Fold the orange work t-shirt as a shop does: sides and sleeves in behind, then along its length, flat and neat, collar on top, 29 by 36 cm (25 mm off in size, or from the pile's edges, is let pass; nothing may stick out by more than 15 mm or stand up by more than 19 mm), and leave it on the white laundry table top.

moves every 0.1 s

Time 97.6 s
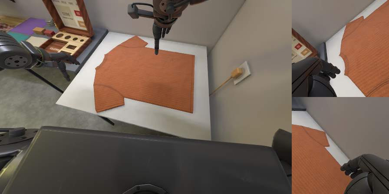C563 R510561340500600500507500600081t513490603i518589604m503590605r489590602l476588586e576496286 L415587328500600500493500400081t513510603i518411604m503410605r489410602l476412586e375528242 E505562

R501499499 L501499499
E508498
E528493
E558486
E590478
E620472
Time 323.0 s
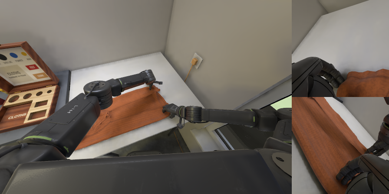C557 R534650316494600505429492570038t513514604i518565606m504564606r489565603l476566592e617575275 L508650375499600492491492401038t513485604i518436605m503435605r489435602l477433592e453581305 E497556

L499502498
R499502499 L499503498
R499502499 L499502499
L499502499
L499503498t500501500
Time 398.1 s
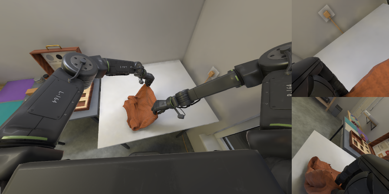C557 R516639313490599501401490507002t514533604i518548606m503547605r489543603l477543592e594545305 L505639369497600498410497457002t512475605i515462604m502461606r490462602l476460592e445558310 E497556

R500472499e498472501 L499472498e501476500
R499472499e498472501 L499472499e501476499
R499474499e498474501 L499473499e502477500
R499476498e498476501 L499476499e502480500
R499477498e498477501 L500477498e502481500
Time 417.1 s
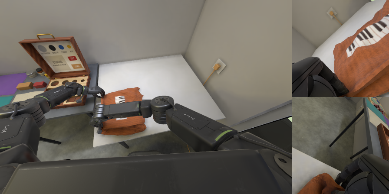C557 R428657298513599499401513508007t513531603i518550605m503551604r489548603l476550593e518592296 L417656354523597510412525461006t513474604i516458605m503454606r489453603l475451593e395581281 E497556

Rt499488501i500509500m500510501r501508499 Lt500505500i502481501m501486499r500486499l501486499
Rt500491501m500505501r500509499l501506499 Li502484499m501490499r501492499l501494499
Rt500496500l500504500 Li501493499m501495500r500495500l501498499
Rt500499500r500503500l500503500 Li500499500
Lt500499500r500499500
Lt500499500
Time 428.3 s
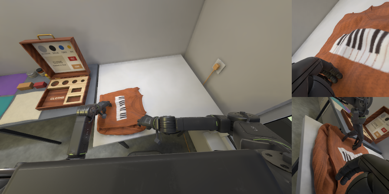C556 R497649296491600504410490543035t513516604i520563605m505563606r492533555l482532550e596599283 L431661328500600501480501402061t512498604i518424606m503424605r489424602l476422591e426625232 E497556

R499500500
L500504499t501499500i500500499
hold
Lt501498500
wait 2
R500503500 Li500500501
R500506500500499500500
R499510500499498499500 Lt501497501i500501501m500500501
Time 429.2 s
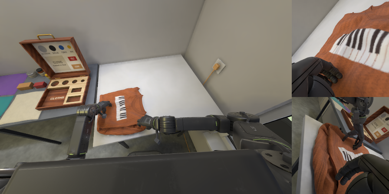C556 R497650296491600504410490543035t513516604i520563605m505563606r492533555l482532550e596599283 L431661328500600501480501402061t512498604i518424605m503424605r489424602l476422591e426625232 E497556

R499513500499497499500
R498515501499497499500
R499516501500497499500 Lt502497500
R499515501500497499500 Lt501498500r500501500l500502501
R499514500500497499500 Lt501493500i500503500m500502500r500505500l500505501
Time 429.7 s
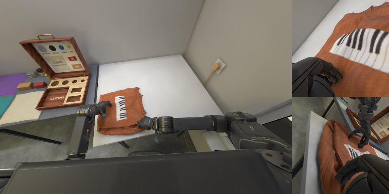C556 R496656296492600503408492539035t513516604i520563605m505563606r492533555l482532550e595600284 L431660328500600501480501402061t512498605i518425606m503424605r489424602l477423591e426625232 E497556

R499512501499497499500 Lt501487500i500506500m500504500l500505501
R499510500 Lt501486500i500507500m500505500r500504500l500504500
R499507500 Lt501490500r500503500l500503500
Lt500494500m500505500r500505500l500504500
Lt500497500r500505500l500504500
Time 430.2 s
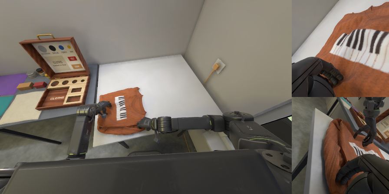C556 R496660296493600502407493536035t513516604i520563605m505563606r492533555l482532550e594601284 L431660328500600501480501402049t513490605i518429606m503428605r489431602l477430592e426625232 E497556

Lt500498500r500504500l500504500
Lt500499500r500503500
hold
Lt500499500i500502500
R500501500 Lt501500500
hold
Lr500501500
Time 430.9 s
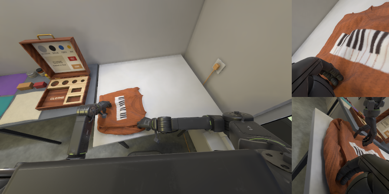C556 R496660296493600502407493536035t513516604i520563605m505563606r492533555l482532550e594601284 L431660328500600501480501402048t513490605i518430606m503430605r489436602l477434592e426625232 E497556

hold
R499501499 Ll500501500
hold
R499501499
R500501500
hold
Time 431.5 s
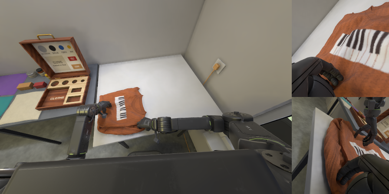C556 R496661296493600502407493536035t513516604i520563605m505563606r492533555l482532550e593601284 L431660328500600501480501402048t513490604i518430605m503430605r489436602l476435592e426625232 E497556

hold
Rm500500499
hold
Rt499500500
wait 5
R498500500501499500500t500504500i500496500m500496500
R497500500
R496500500501499500500t500504500i500496500m500496500
R497500500501499501500t500504500i500496500m500496500
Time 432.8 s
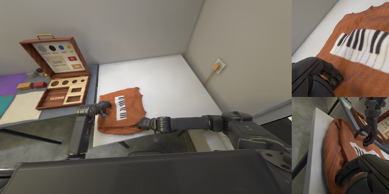C556 R495661297493600503407493535027t513519604i519559605m505559605r492533555l482532550e593601285 L431660328500600501480501402048t513490604i518430605m503430605r489436602l476435592e426625232 E497556

R497500500501499502500i500496500m500496500
R498501500501500503500t500504500i500496500m500496500
R498501500501500503500t500504500i500496500m500496500
R498501500502500504500t500504500i500496500m500496500e503505490
R498501500502500505500t500505500i500496500m500496500e504509484
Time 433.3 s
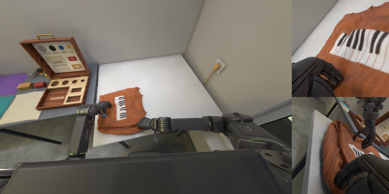C556 R494661297489599504407488535017t513523604i520553605m505553605r492533555l482532550e593602283 L431661328500600501480501402048t513490604i518430605m503430605r489436602l476435592e426626232 E497556

R498501500502500505500t500505500i500495500m500496500e504512479
R499501500502500505500t500505500i500495500m500496500
R500502500502500504500t500505500i500495500m500496500e503509484
R500502500t500505500i500495500m500496500
Rt500505500i500495500m500496500
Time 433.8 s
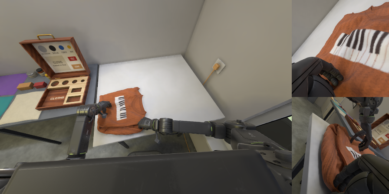C556 R494661297483598506408482534005t513529605i520546606m505547605r492533555l482532550e595605277 L431660328500600501480501402048t513490604i518429605m503430605r489436602l476435592e426625232 E497556

Rt500505500i500494500m500496500
Rt500505500i500494499m500495500
Rt500506499i500494498m500495500
Rt500503499i500494498m500494499
Rt500505499i499497499m500496499
Rt500511497i497495498m499495497
Rt501517494i496493497m499493495r500500498l500500498
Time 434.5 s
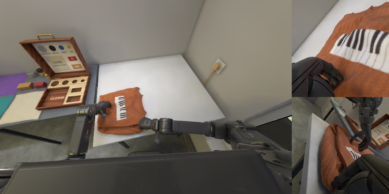C556 R494660297483598506408482534001t513530606i521543606m506544606r492533555l482532550e595605277 L431660328500600501480501402048t513490604i518429605m503430605r489436602l476435592e426625232 E497556

Rt501520492i497490496m499491494l501500498
R500501500m499491495r500500497
R502499500501501501500i497490496l501501498
R504497499r500500498
R505496499501501502500r500500498l500500498
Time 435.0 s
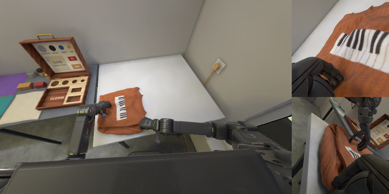C556 R495660297482598507408481535000t513531605i521543606m507544606r492533552l483533547e596605276 L431660328500600501480501402048t513490604i518430605m503430605r489436602l476435592e426625232 E497556

R504496499r500500498l500500498
R503497500r500500498
Rr500500498l500500498
Rr500501498l500501498
hold
hold
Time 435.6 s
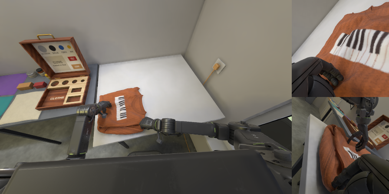C556 R496659297481598508409480535000t513531605i521543606m507544606r492534548l482534543e597604275 L431660328500600501480501402048t513490604i518430605m503430605r489436602l476435592e426625232 E497556

R500500499r500501499l500501499
R503500499
R505500500
R506500500500500501500r499501499
R506500501
R507500501500501501500
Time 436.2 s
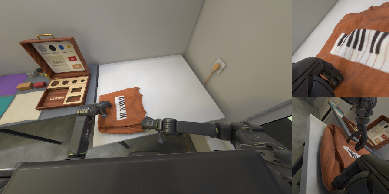C556 R498659298480598508409479535000t513531605i521543606m507544606r491535547l482535543e599603274 L431660328500600501480501402048t513490604i518430605m503430605r489436602l476435592e426625232 E497556

R507499501r500501500
R507499500
R507499500501500501500
R507500501
R507500501
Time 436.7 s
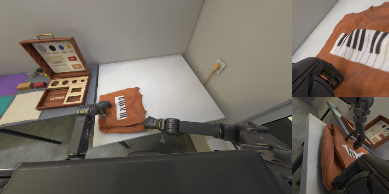C556 R501659298479597508409478536000t513531605i521543606m507544606r491536547l482535542e602602273 L431660328500600501480501402048t513490604i518430605m503430605r489436602l476435592e426625232 E497556

R507499501500501501500
R507499500
R507499500
R506500501
R507500501501500501500
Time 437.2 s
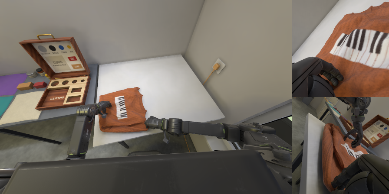C556 R504659299478597508410477537000t513531605i521543606m507544606r491536547l482535542e604600272 L431660328500600501480501402048t513490604i518430605m503430605r489436602l476435592e426625232 E497556

R507500501
R507499501
R506499501500501501500
R506500501
R504500500
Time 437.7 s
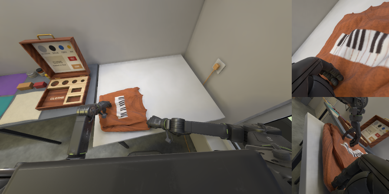C556 R507659299477597509410475537000t513531605i521543606m507544606r491536547l482535542e606598271 L431660328500600501480501402048t513490604i518430605m503430605r489436602l476435592e426625232 E497556

hold
hold
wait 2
R500499501
R501499503501501500500
R501499505
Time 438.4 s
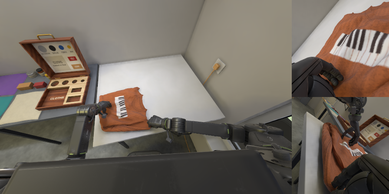C556 R508659300477597510411475538000t513531605i521543606m507544606r491536547l482535542e607598271 L431660328500600501480501402048t513490604i518430605m503430605r489436602l476435592e426625232 E497556

R502499506501502501500
R502499506
R502499506500502501500
R501499506
R501499507501502501500
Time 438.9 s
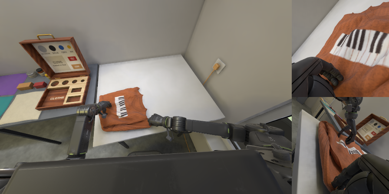C556 R508658303476596511412474540000t513531605i521543606m507544606r491536547l482535542e607597271 L431660328500600501480501402048t513490604i518430605m503430605r489436602l476435592e426625232 E497556

R501500507
R501500506
R501500506500501500500
R500499506500502500500
R500499507
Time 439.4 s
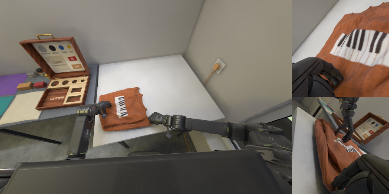C556 R509658306475596512413473542000t513531605i521543606m507544606r491536547l482535542e607597271 L431660328500600501480501402048t513490604i518430605m503430605r489436602l476435592e426625232 E497556

R500499507
R501500507501501500500
R501500506
R500500506500502500500
R500500506
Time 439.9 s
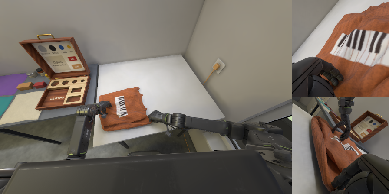C556 R509658309475596513414472543000t513531605i521543606m507544606r491536547l482535542e606597272 L431660328500600501480501402048t513490604i518430605m503430605r489436602l476435592e426625232 E497556

R500500507500502500500
R500500507
R500500507
R499500507500501500500 Lt499500500
R499501506
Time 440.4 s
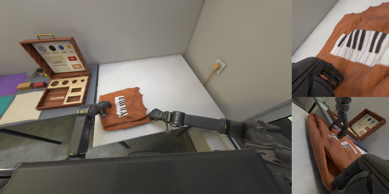C556 R509659313476596513415472545000t513531605i521543606m507544606r491536547l482535542e605597274 L431660328500600501480501402048t513491604i518430605m503430605r489436602l476435592e426625232 E497556

R499500505500502500500
R500500503
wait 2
R499500500
R499500498500499500500
R499499494
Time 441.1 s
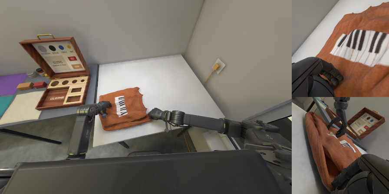C556 R509659314476596513415472546000t513531605i521543606m507544606r491536547l482535542e605598274 L431660328500600501480501402048t513491604i518430605m503430605r489436602l476435592e426625232 E497556

R499499490500497499500
R498499485500497499500
R497499483500496499500
R497499480500496500500
R496499480500495500500
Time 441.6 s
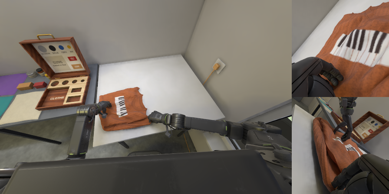C556 R508659307476596512413473541000t513531605i521543606m507544606r491536547l482535542e606598272 L431660328500600501480501402048t513491604i517430605m503430605r489436602l476435592e426625232 E497556

R495499479499495499500
R494500480499496499500
R494500480499496499500
R494500482500497499500
R495500485500497499500
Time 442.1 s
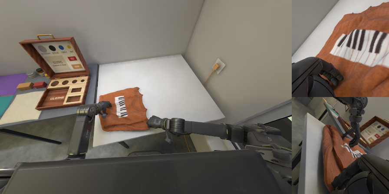C556 R506659299477597510410475536000t513531605i521543606m507544606r491536547l482535542e606598271 L431660328500600501480501402048t513491604i517430605m503430605r489436602l476435592e426625232 E497556

R495500489
hold
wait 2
Rt501519493
Rt501513495i498495498m498496497r500499501l500500501
Rt500501498i499506500m499506499r500500503l501499505
